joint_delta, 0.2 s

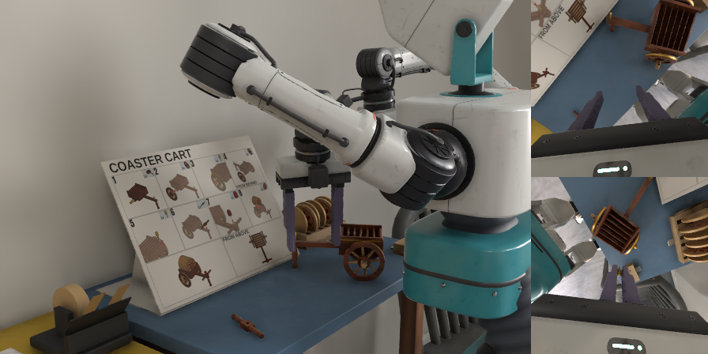R joints 123 37 -99 123 -58 94 27, 302 -149 180, -8 -12 -99, 83 -56 0, 11. L joints 129 38 -115 134 -70 64 47, 315 104 115, 7 -12 -99, -63 -77 5, 75. Torso joints 282. Camera -361 1077 492, 62 -76 -21, -78 -63 -1

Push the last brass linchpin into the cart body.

R473392541509480463408490 L521596449508498557488470
